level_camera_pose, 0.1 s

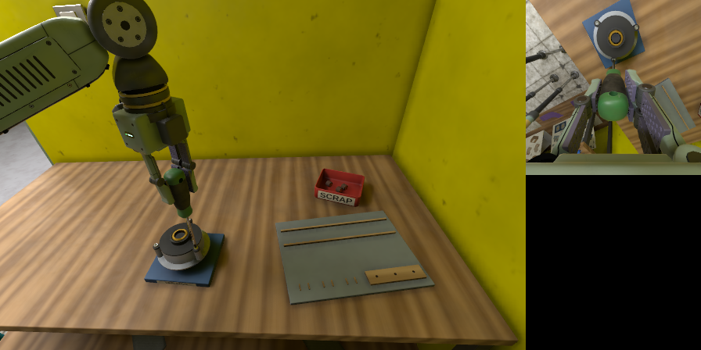R -167 264 343, -1 100 0, 53 0 85, 31. Base. Camera 511, -3 58 81, 100 6 0
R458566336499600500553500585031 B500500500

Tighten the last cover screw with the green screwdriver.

R458567336499600500587501549022
